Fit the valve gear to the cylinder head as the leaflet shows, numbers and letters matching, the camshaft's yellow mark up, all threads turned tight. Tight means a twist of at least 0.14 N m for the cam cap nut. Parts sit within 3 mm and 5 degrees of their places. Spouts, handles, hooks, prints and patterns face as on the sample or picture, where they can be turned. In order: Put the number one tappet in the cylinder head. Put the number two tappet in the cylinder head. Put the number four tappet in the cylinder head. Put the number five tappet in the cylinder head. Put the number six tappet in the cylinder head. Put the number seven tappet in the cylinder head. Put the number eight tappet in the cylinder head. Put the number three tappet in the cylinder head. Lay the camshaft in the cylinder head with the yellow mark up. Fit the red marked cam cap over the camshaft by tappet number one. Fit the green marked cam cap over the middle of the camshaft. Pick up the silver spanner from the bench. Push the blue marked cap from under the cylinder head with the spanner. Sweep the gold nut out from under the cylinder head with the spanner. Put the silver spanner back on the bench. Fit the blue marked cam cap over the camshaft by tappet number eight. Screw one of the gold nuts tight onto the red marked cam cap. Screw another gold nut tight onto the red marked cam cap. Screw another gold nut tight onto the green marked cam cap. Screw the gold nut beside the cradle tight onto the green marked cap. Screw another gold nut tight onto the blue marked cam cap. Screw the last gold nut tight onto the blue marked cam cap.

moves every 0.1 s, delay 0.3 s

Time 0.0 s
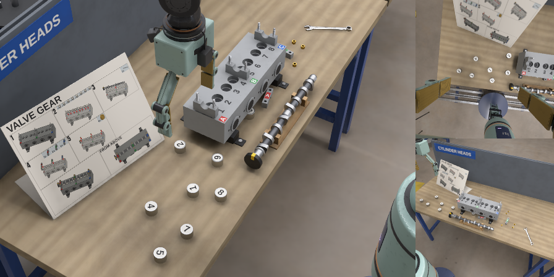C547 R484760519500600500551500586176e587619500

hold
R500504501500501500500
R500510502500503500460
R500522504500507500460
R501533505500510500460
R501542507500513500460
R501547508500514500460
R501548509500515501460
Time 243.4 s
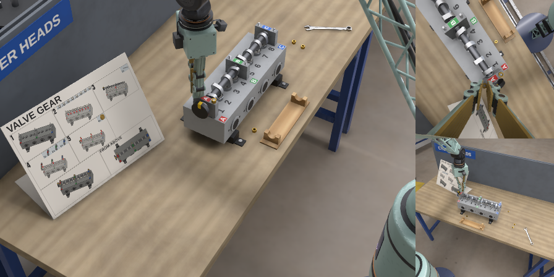C547 R489805585500600500513500401011e567646537

hold
hold
R500500500500500500500
hold
R500500500500500500510
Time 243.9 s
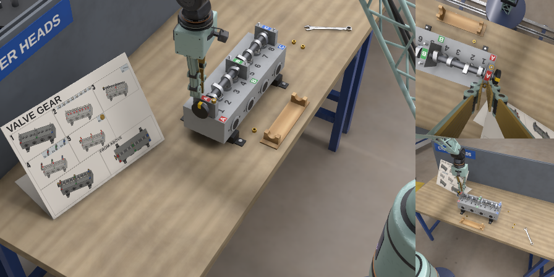C547 R489805585500600500467500406011e568646537

R500500500500497500508
R500500500500494500500
R500500500500482500500
R500500500500468500500
R500500500500462500500
R500500500500460500500
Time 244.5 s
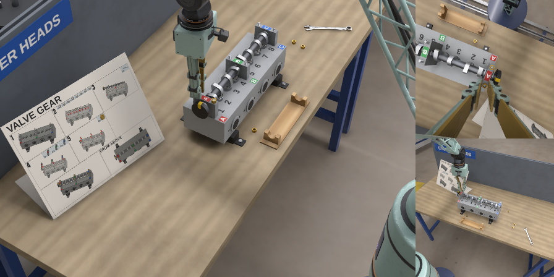C547 R489805585500600500474500403020e567646537

R500500500500460500500
R500500500500460500500
R500500500500460500500
R500500500500461500500
R500500500500460500500
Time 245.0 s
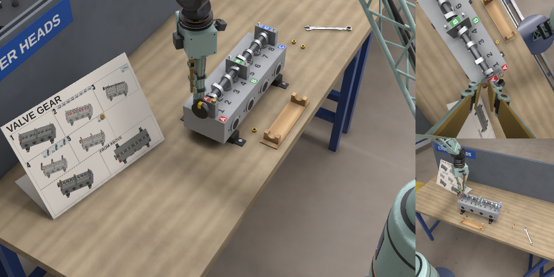C547 R489805585500600500546500411020e567646537

R500500500500460500500
R500500500500461500500
R500500500500461500500
R500500500500460500500
R500500500500460500500
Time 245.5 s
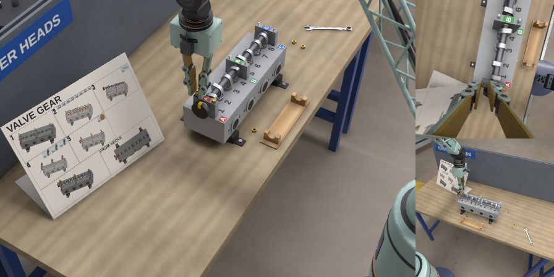C547 R489805585500600500595500467020e567646537

R500500500500460500500
R500499500500460500500
R500499500500460500500
R500500500500461500500
R500501500500461500500
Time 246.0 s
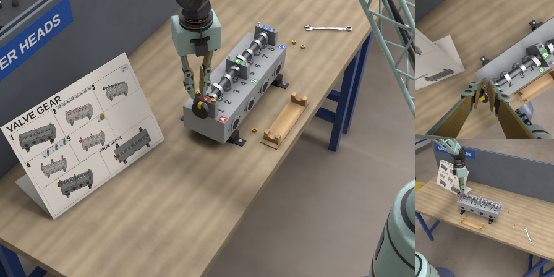C547 R489805585500600500591500542020e567646537

R500500500500460500500
R500499500500460500500
R500500500500461500500
R500500500500460500500
R500500500500460500500
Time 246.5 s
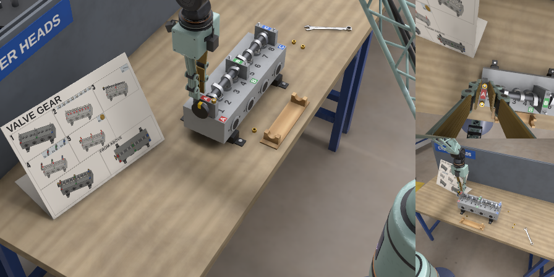C547 R489805585500600500544500590020e567646537

R500500500500460500500
R500500500500460500500
R500500500500461500500
R500500500500460500500
R500500500500460500500
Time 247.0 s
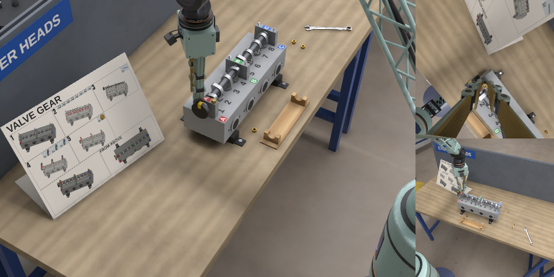C547 R489804585500600500462500593020e567646537

R500500500500460500500
R500500500500461500500
R500500500500461500500
R500500500500460500500
R500499500500464500480
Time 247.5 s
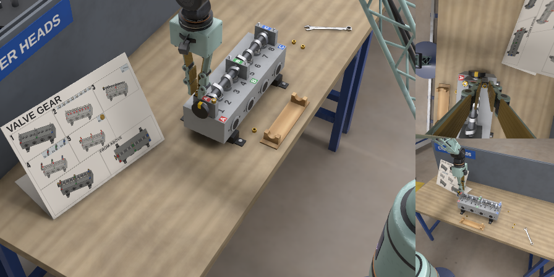C547 R489804585500600500409500541020e567646537

R500500500500477500500
R500500500500490500500
R500500500500500500500
R500500500500510500500
R500500500500524500500
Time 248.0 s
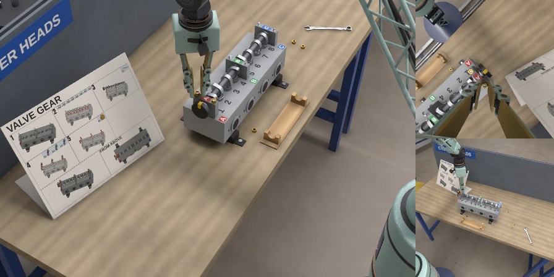C547 R489804585500600500401500483016e567646537

R500500500500536500500
R500500500500540500500
R500500500500540500500
R500500500500540500500
R500500500500540500500
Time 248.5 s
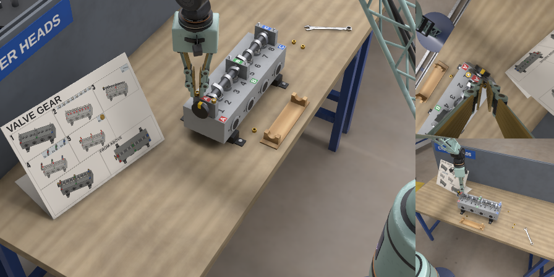C547 R489804585500600500403500523011e567646537

R500500500500540500500
R500500500500541500500
R500500500500541500500
R500500500500540500500
R500500500500540500500
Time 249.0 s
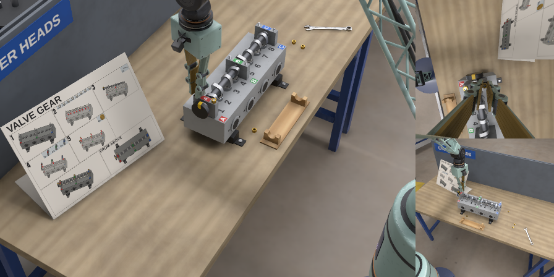C547 R489804585500600500446500584011e567646537

R500500500500540500500
R500500500500540500500
R500500500500540500500
R500500500500540500500
R500500500500540501500
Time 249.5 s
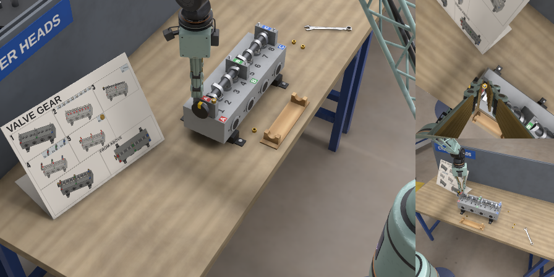C547 R489804585500600500520500598011e567646537

R500500500500540501500
R500500500500540500500
R500500500500540500500
R500500500500540500500
R500500500500541500500
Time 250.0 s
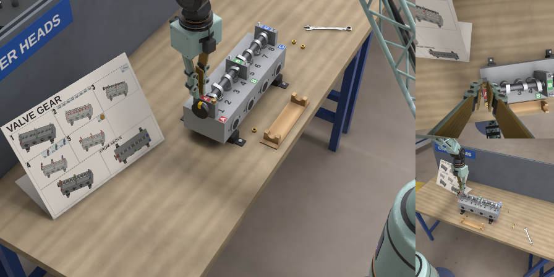C547 R489805585500600500583500556011e567646537

R500500500500541500500
R500500500500540500500
R500500500500540500500
R500500500500540500500
R500500500500540500500
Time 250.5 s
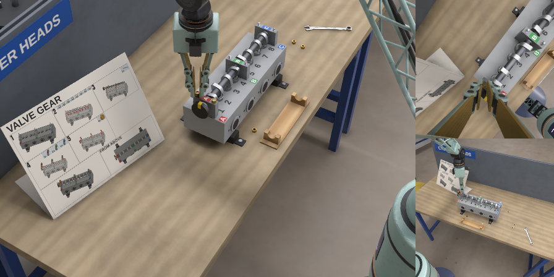C547 R489805585500600500598500483011e567646537

R500500500500540500500
R500500500500540500500
R500500500500540500500
R500500500500540500500
R500500500500540500500
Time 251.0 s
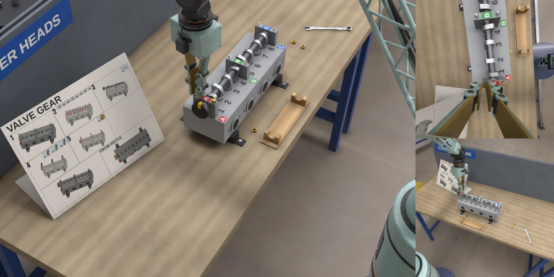C547 R489805585500600500559500419011e567646537

R500500500500540500500
R500500500500540500500
R500500500500530500500
R500500500500513500500
hold
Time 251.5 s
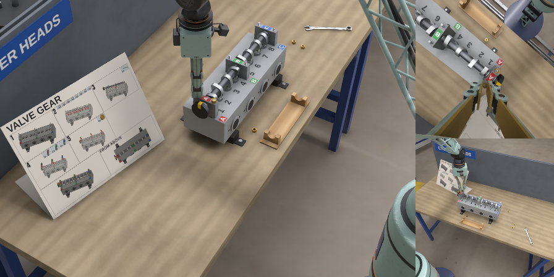C547 R489805585500600500486500401011e567646537

hold
R500500500500497500510
R500500500500492500508
R500500500500479500500
R500500500500467500500
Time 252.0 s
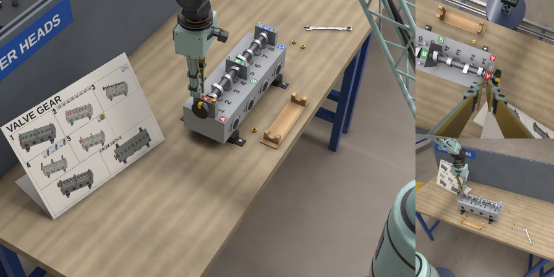C547 R489805585500600500468500405011e567646537

R500500500500461500500
R500500500500460500500
R500500500500460500500
R500500500500460500500
R500500500500460500500
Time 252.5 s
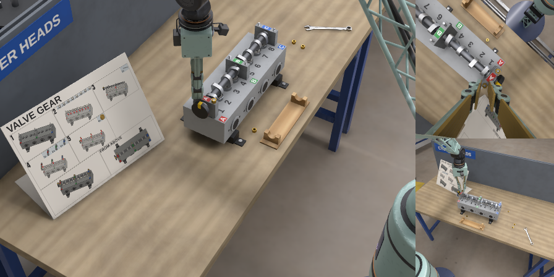C547 R489805585500600500520500402020e567646537

R500500500500460500500
R500500500500461500500
R500500500500461500500
R500500500500460500500
R500500500500460500500
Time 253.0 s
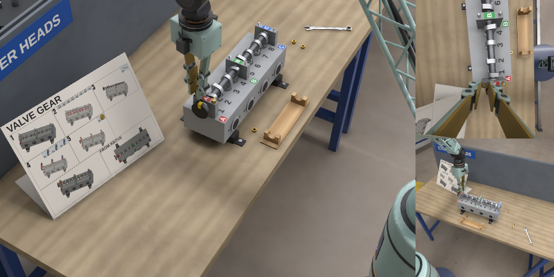C547 R489805585500600500582500443020e567646537

R500500500500461500500
R500500500500461500500
R500500500500460500500
R500500500500460500500
R500499500500460500500
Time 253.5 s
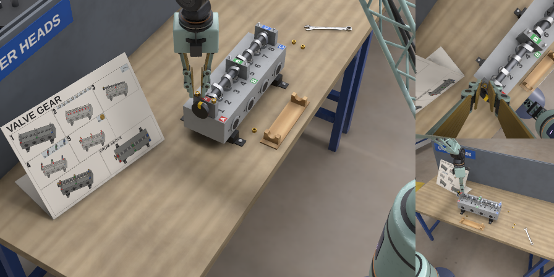C547 R489805585500600500599500515020e567646537

R500499500500461500500
R500500500500460500500
R500501500500460500500
R500500500500460500500
R500500500500461500500
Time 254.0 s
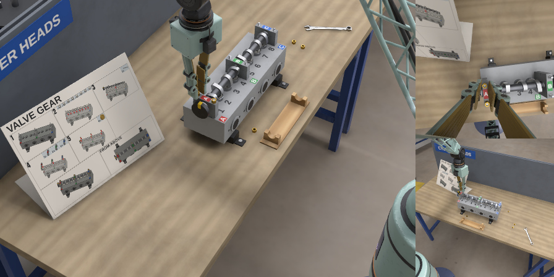C547 R489804585500600500561500579020e568646537

R500500500500461500500
R500500500500460500500
R500500500500460500500
R500500500500460500500
R500500500500461500500
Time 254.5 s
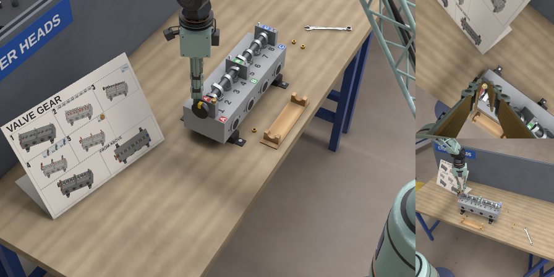C547 R489805585500600500489500599020e568646537

R500499500501461500500
R500500500501460500500
R500500500500460500500
R500500500500460500500
R500500500500460500500
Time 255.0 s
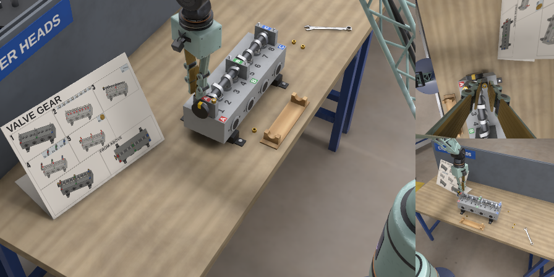C547 R489804585500600500423500564020e568646537

R500500500500461500500
R500500500500467500480
R500500500500480500500
R500500500500492500500
R500500500500501500500
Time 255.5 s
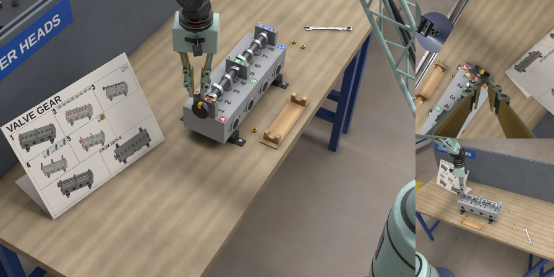C547 R489804585500600500400500494020e568646537

R500500500500513500500
R500500500500528500500
R500500500500537500500
R500500500500540500500
R500500500500540500500
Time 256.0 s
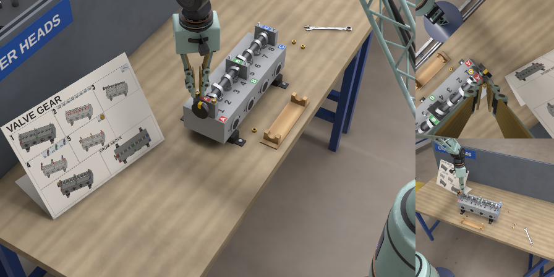C547 R489804585500600500400500496012e568646537

R500500500500541500500
R500500500500541500500
R500500500500540500500
R500500500500540500500
R500500500500541500500
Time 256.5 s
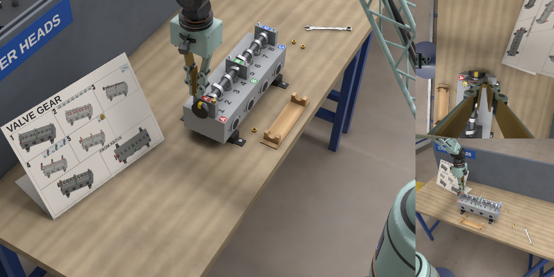C547 R489804585500600500426500567011e568646537

R500500500500541500500
R500500500500540500500
R500500500500540500500
R500500500500541500500
R500500500500541500500
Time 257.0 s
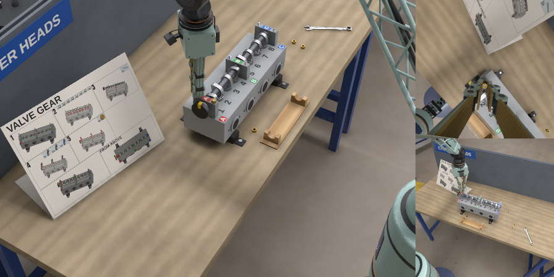C547 R489804585500600500494500600011e568646537

R500500500500540500500
R500500500500540500500
R500500500500540500500
R500500500500540500500
R500500500500540500500
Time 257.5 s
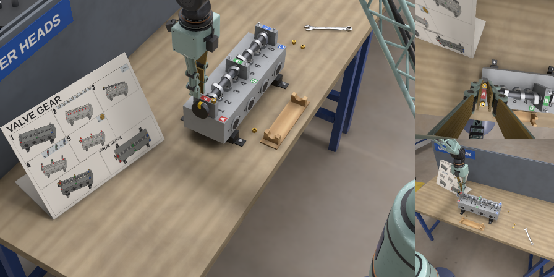C547 R489804585500600500565500576011e567646537

R500500500500541500500
R500500500500541500500
R500500500500540500500
R500500500500540500500
R500500500500540500500
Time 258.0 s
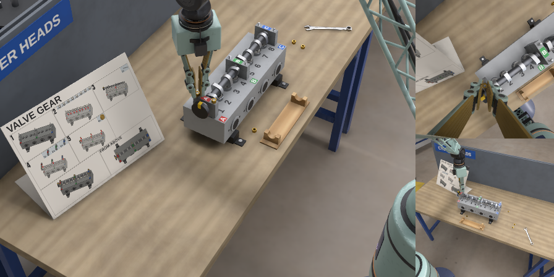C547 R489805585500600500600500508011e567646537

R500500500500541500500
R500500500500541500500
R500500500500540500500
R500500500500540500500
R500500500500540500500
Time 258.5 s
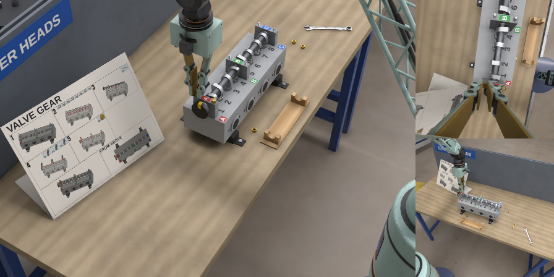C547 R489805585500600500577500436011e568646537

R500500500500533500500
R500500500500518500500
hold
hold
R500500500500518500500
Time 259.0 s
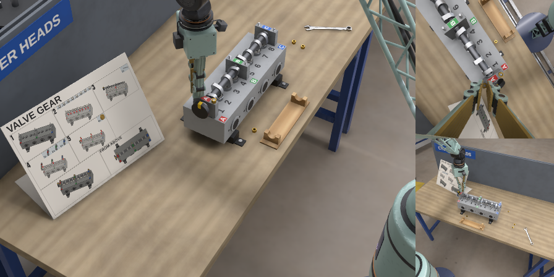C547 R489805585500600500521500402011e568646537

R500500500500533500500
R500500500500525500500
R500500500500510500500
hold
R500500500500502500500
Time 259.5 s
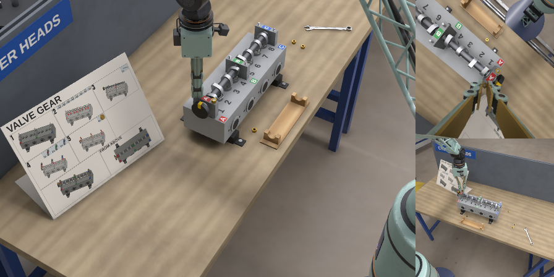C547 R489805585500600500492500400012e568646537

R500500500500502500510
hold
hold
hold
hold
hold
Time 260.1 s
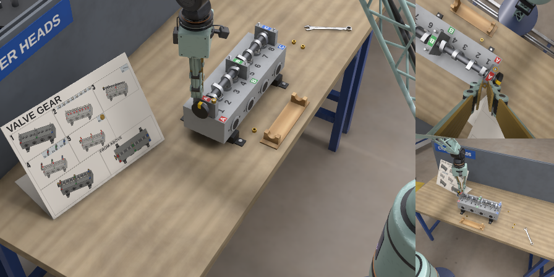C547 R489805585500600500488500401023e568646537

R500495501
R501490503500499500507
R504486510500495500500
R508487518500492500500
R512491529500487500500
R515496537500483500500
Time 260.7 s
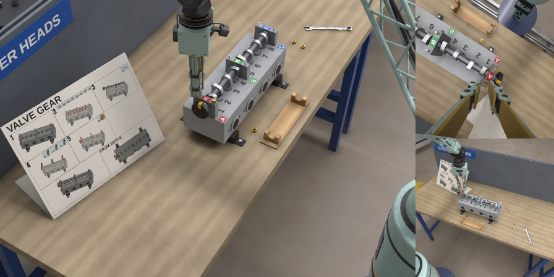C547 R489802586500600500489500401023e570645537

R516500542500482499500
R516500542500481499500
R516501542501481500500
R517500543501481500500
R518500542501481500500
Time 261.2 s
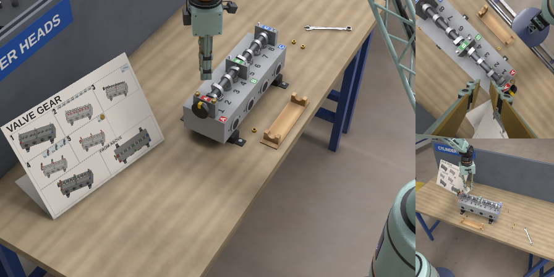C547 R497798604500600499518499402029e573646547

R516501542502481500500
R517501542502481500500
R516501542502481499500
R517504542502481499500
R516507542501481500500
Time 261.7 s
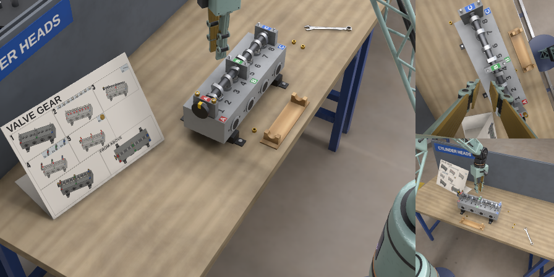C547 R506798627499600499552499415029e577651560

R517508542501482500500
R517510542502481500500
R516510542502481500500
R516510542502481500500
R516511542502481500500
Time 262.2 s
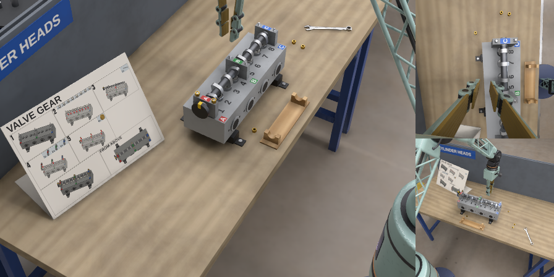C547 R515801650500600498579499439029e579658574

R517512541502482500500
R515517540502483500500
R514524537501483500500
R513534533501485500500
R512542530502487500500
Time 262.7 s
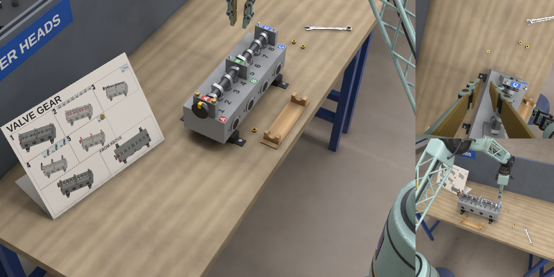C547 R524807673500600499596500471029e582668589

R510547528503488500500
R509547525502489500500
R508544520502491500500
R506540516502493501500
R503529509502496501500
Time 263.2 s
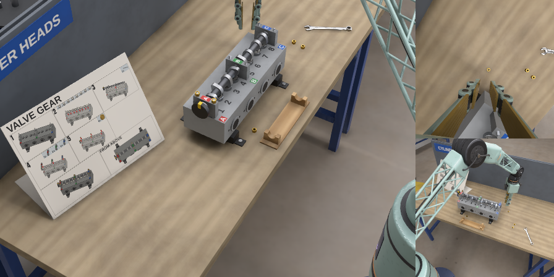C547 R530825689500600498600500495029e581682602

R501518504
R500507500502500500500
hold
hold
hold
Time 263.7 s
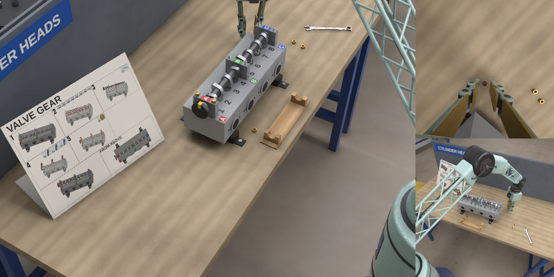C547 R533844696500600499600500507029e580694611

hold
R499507499
R499514499500499500470
R500514500
R500507500500500500500
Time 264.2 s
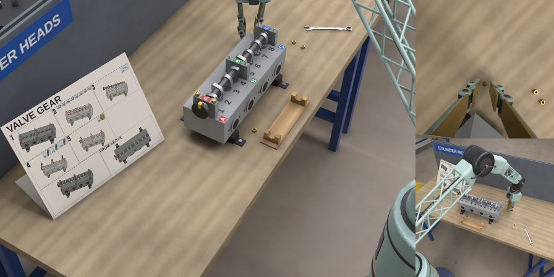C547 R533844696500600500600500507030e580694611

hold
hold
R500501500
hold
hold
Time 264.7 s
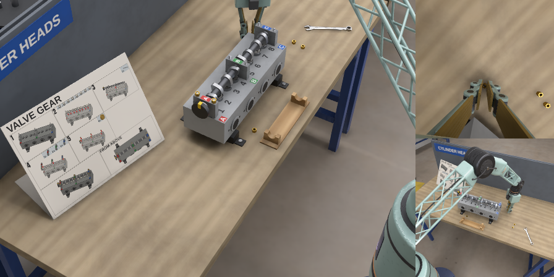C547 R533849696500600500600500507012e579696612

hold
R500496500
R500489499500499500500
R500476495500495500500
R499465491500490500500
R499457486500486500500
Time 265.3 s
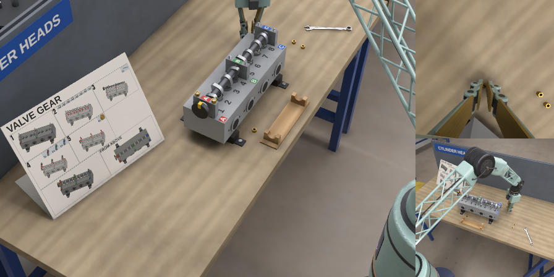C547 R533848696500600500600500507011e579694611

R498455483499483499500
R498454482498482499500
R498456482498481499500
R499461482498481499500
R498465482499481499500
